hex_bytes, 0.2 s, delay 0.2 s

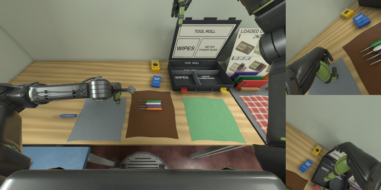R 139 132 501, 0 100 0, 0 0 100, 96, tips 15 -12 123, 21 106 124, 4 106 125, -13 107 122, -28 104 102. L -128 450 328, 1 100 1, 2 1 -100, 13, tips 17 -27 106, 18 -66 108, 7 -43 74, -10 -41 66, -21 -39 60. Base. Head 0 52. Camera 503, 0 79 61, 100 0 0

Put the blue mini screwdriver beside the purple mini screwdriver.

8008008008008008000008008008008008008008008008008008008008008008006067DF7FE800800800DAD800800800800800800800800800800800800800800800800800800800800
